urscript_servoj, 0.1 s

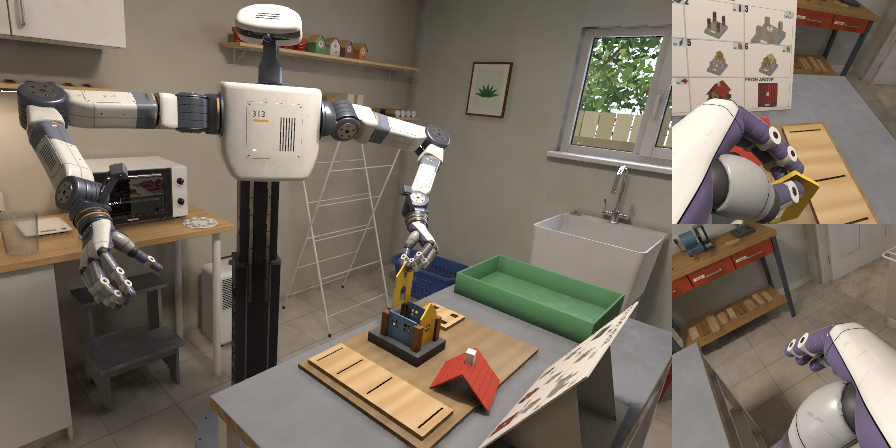R joints 96 75 -122 100 -119 5 -90, 599 -332 1170, 29 71 -64, 93 -37 0, 96, tips 15 -12 123, 21 106 124, 4 106 125, -13 107 122, -28 104 102. L joints -32 81 -10 123 -20 -18 150, 442 297 1092, 33 -69 -64, -90 -44 0, 1, tips 15 -37 125, 23 -53 125, 7 -53 126, -10 -40 63, -21 -39 57. Torso joints 927. Base. Camera 1392 -275 1515, -89 34 -29, 34 94 7
servoj([1.6755, 1.3018, -2.1344, 1.7528, -2.0811, 0.0899, -1.5652]) # right
rq_move(0) # right
set_thumb([0.015, -0.012, 0.123]) # right
set_index([0.021, 0.106, 0.124]) # right
set_middle([0.004, 0.106, 0.125]) # right
set_ring([-0.013, 0.107, 0.122]) # right
set_little([-0.028, 0.104, 0.102]) # right
servoj([-0.5548, 1.4064, -0.1668, 2.1555, -0.3470, -0.3118, 2.6235]) # left
rq_move(253) # left
set_thumb([0.015, -0.037, 0.125]) # left
set_index([0.023, -0.053, 0.125]) # left
set_middle([0.007, -0.053, 0.126]) # left
set_ring([-0.010, -0.040, 0.063]) # left
set_little([-0.021, -0.039, 0.057]) # left
set_torso([0.927])
set_base([0.000, 0.000, 0.0000])

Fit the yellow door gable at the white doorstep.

servoj([1.6756, 1.3022, -2.1338, 1.7534, -2.0816, 0.0914, -1.5651]) # right
servoj([-0.8443, 1.3544, 0.0758, 2.1734, -0.4661, -0.2804, 2.6784]) # left
rq_move(254) # left
set_thumb([0.015, -0.042, 0.124]) # left
set_index([0.023, -0.052, 0.125]) # left
set_middle([0.007, -0.051, 0.125]) # left
set_ring([-0.010, -0.041, 0.062]) # left
